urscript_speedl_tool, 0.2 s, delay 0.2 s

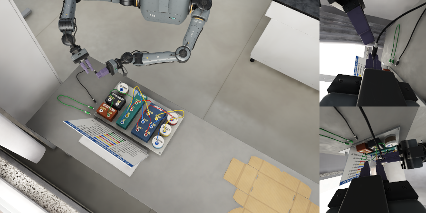R -372 1322 852, 53 57 -62, 76 0 65, 21. L -316 1344 831, -78 0 -62, 0 100 0, 4. Base. Camera 2249, 4 91 42, 100 -4 0

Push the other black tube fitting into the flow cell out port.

speedl(in_tool([0.072, -0.138, 0.122, -0.24, 0.02, -0.17]), a=5) # right
rq_move(198) # right
speedl(in_tool([0.000, 0.000, 0.000, 0.00, 0.00, 0.00]), a=5) # left
rq_move(255) # left
set_base([0.000, 0.000, 0.00])
